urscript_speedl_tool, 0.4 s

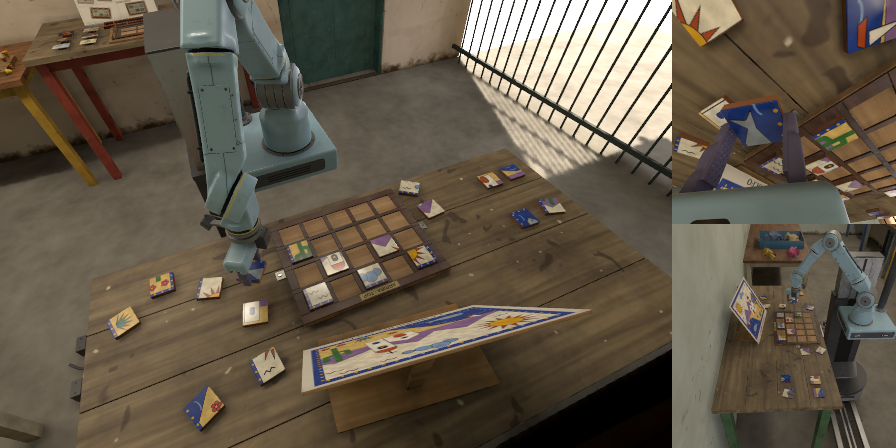R -200 588 429, -1 100 0, 15 0 99, 51. Base. Camera 656, -3 75 66, 100 4 0

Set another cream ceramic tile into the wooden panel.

speedl(in_tool([-0.173, 0.199, -0.003, -0.01, -0.01, -0.47]), a=5)
rq_move(90)
set_base([0.000, 0.000, 0.000])
